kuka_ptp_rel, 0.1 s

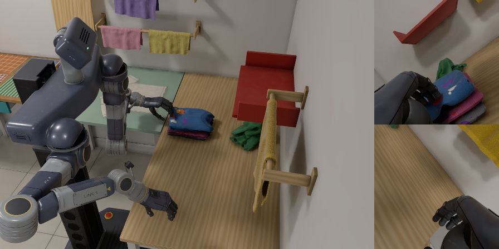R joints 86 99 -103 133 64 -43 39, 369 -230 952, 0 0 -100, 94 35 0, 46, tips 15 17 124, 21 77 126, 4 78 125, -13 78 122, -28 80 109. L joints 86 -12 14 110 80 -101 -84, 251 404 871, 62 -1 -78, -78 0 -62, 41, tips 15 -18 124, 21 -74 126, 4 -75 125, -13 -75 121, -28 -77 109. Torso joints 568. Base. Camera 591 -945 1982, -13 75 -64, 99 17 0

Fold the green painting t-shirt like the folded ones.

R: GRIP(45.8)
L: PTP_REL {A1 0.05, A2 0.39, A3 0.40, A4 0.64, A5 -0.61, A6 -0.81, A7 0.88}
L: GRIP(40.4)
